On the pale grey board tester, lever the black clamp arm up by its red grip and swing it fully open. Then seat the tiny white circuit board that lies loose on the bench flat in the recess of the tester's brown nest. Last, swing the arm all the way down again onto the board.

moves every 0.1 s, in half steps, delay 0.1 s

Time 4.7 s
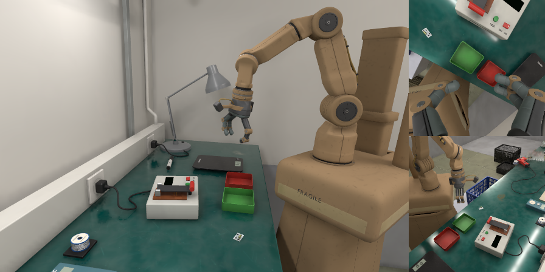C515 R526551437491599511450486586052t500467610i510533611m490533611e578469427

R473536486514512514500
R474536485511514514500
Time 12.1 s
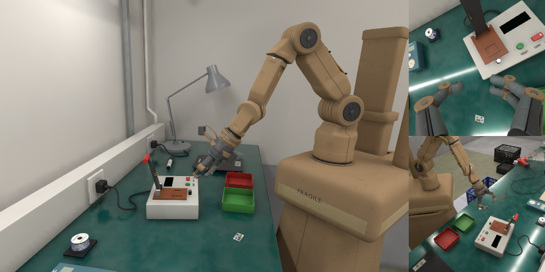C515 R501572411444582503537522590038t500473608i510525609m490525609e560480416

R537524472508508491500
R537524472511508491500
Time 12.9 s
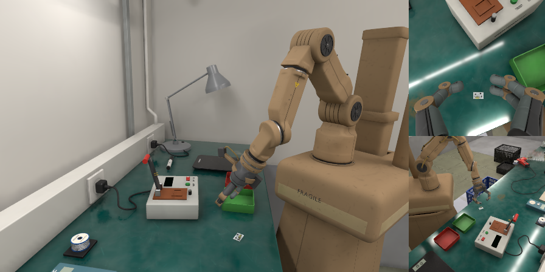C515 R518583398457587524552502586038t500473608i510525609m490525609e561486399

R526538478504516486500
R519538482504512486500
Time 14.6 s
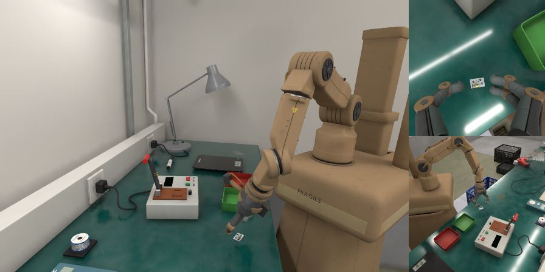C515 R525596393472590533560489579038t500473608i510525609m490525609e558498390

R500530503
R498530501
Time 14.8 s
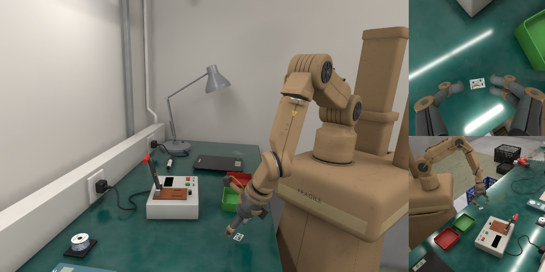C515 R525599393472590533560489580038t500473608i510525609m490525609e558500390

R498524501
R498518501
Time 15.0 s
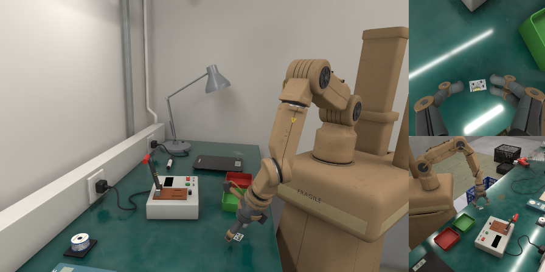C515 R525602393472590533559489580038t500473608i510525609m490525609e557502389

R498512501
R498508501
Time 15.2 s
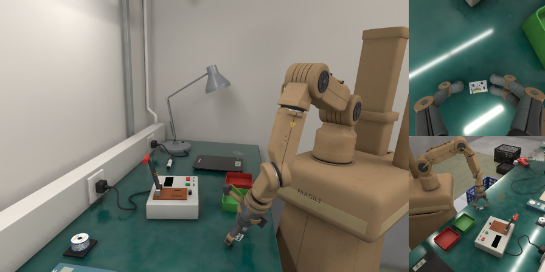C515 R525604393472590533559489580038t500473608i510525609m490525609e556504389

hold
Rt500500501
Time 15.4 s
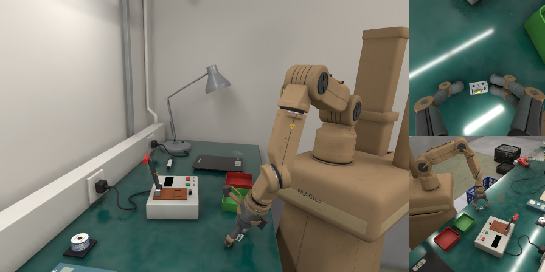C515 R524605393472590533559490580037t500474608i510525609m490525609e556505388

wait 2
Rt500505501i500495500m500495500
hold
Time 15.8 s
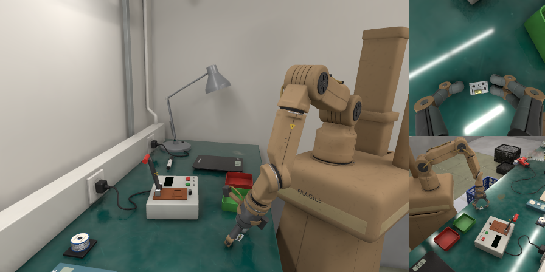C515 R524605393472590533559490580037t500474608i510525609m490525609e556505389

hold
Ri500495500m500495500
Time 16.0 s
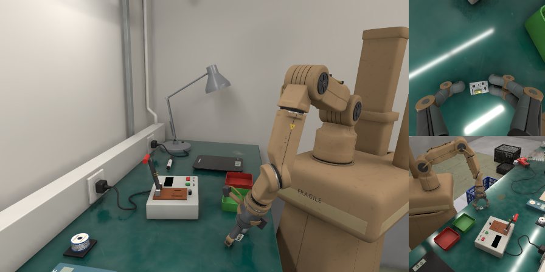C515 R524605393472590533559490580032t500476608i510523609m490523609e556505389

Rt500502500i500495500
Ri500495500m500495500
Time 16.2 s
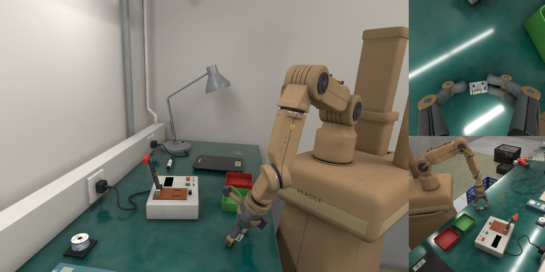C515 R525605393472590533559490580029t500478608i510520609m490522609e556505389

Rt500502500i500495500m500495500
Rt500503500i500495500
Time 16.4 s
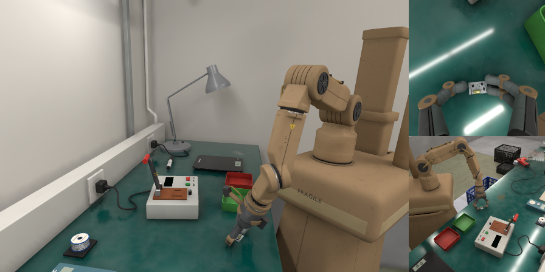C515 R525605393472590533559490580025t500479608i510517609m490520609e556505389

Rt500504500i500495500
Rt500499500i500495500m500501501
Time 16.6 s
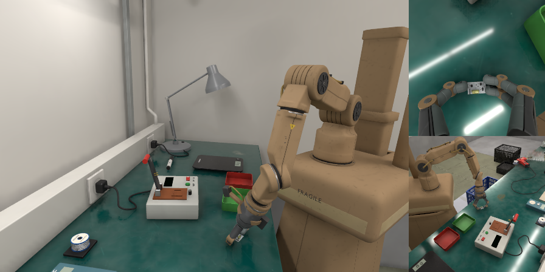C515 R525605393472590533559489580022t500480608i510515609m490518608e556505389

Ri500495500
Ri500495500
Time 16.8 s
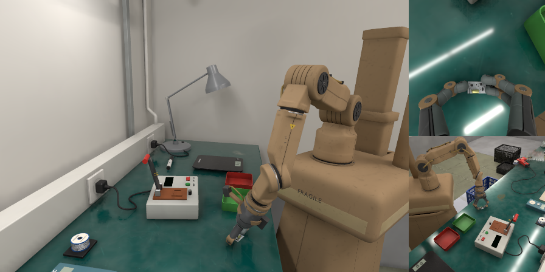C515 R525605393472590533559489580020t500481608i510512609m490518609e556505389

Ri500495500
Ri500495500
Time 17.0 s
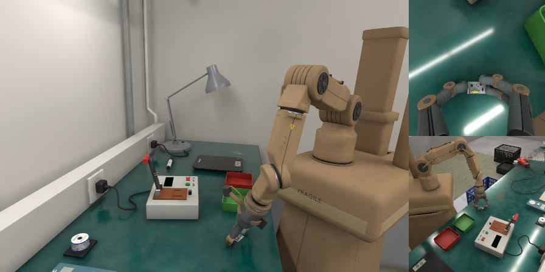C515 R525605393472590533559489580020t500480608i510509609m490518608e556505389

Ri500495500
Rt500504500i500499499m500499500
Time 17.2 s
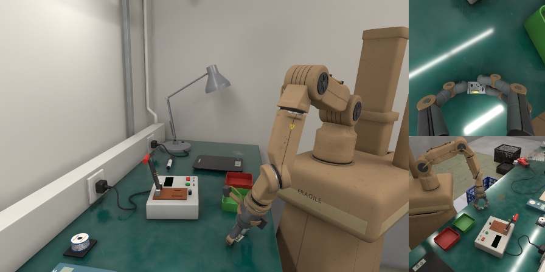C515 R525605393472590533559489580019t500480608i510507609m490518608e556505389

Rt500506499i500499499m500497500
hold
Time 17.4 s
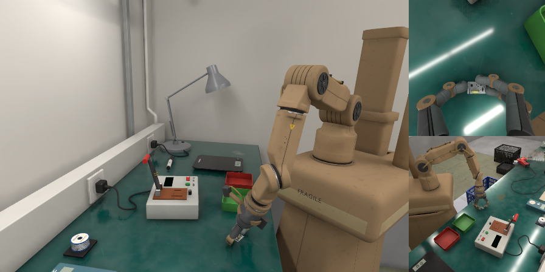C515 R525605393472590533559489580017t500480608i510504609m490518608e556505389

Ri500499499
hold
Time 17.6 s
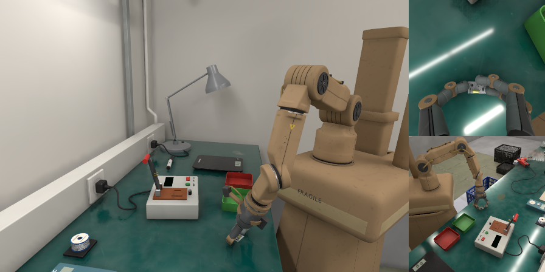C515 R525605393472590533559489580016t500482608i510504608m490519608e556505389

hold
R498498501
R498490501
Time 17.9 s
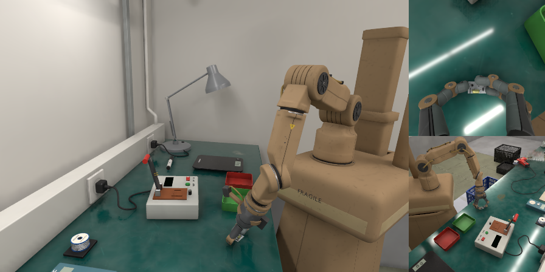C515 R525605393472590533559489580015t500482608i510504608m490519609e556505389

R498482501m500495499
R498474501t500502499
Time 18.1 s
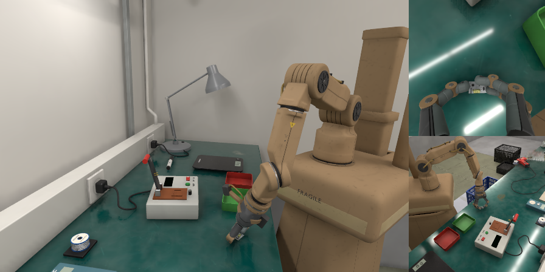C515 R525603393472590533559489580015t500483608i510504608m490519610e556504389

R498468501498496501500
R495466504498490504500i500500501
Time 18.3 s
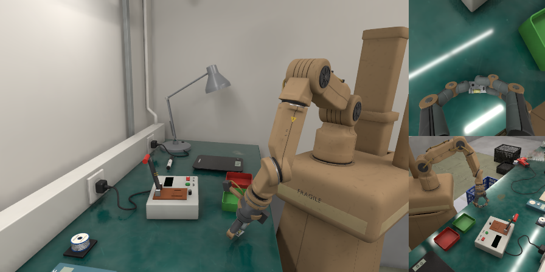C515 R525600393472590533559490580015t500482608i510504608m490519610e557501389

R490466510495486507500
R485466513492482506500
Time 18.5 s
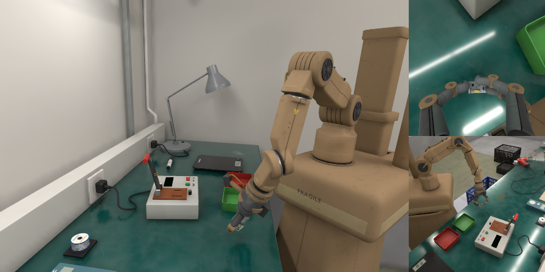C515 R524596393468590530555492583015t500482608i510504608m490519610e558498391

R480466517491480505500
R475468520488480505500
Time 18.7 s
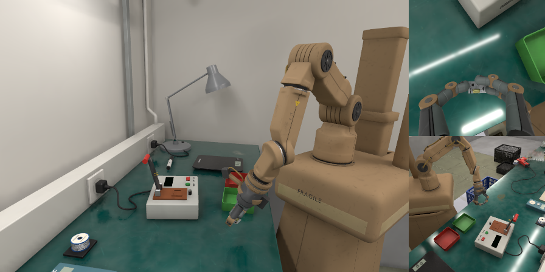C515 R522592395464590524549496587015t500482608i510504609m490519610e559493394

R469470523487484506500
R468474524487486506500
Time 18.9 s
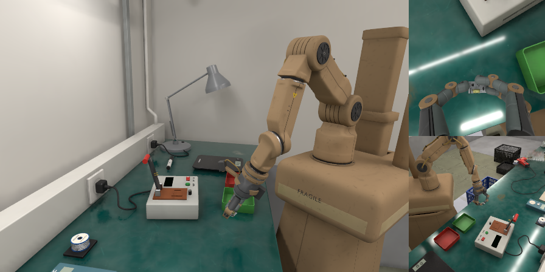C515 R519589397461590517543501590015t500482608i510504609m490519610e559489398

R465478527487486503500
R462480526487488503500
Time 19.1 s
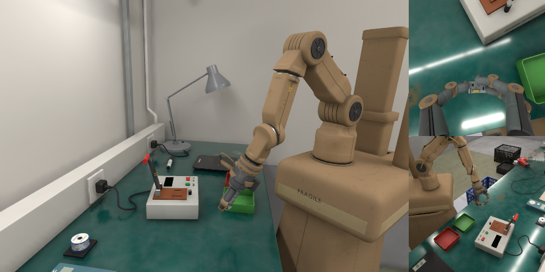C515 R516586399459590510538507592015t500482608i510504609m490519610e558486403

R460484528490488503500
R460488528493486504500
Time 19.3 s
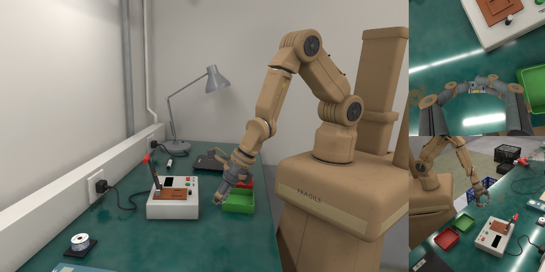C515 R512584402457590504534512593015t500482608i510504609m490519610e557485408

R460488528494486502500
R460490528496484501500
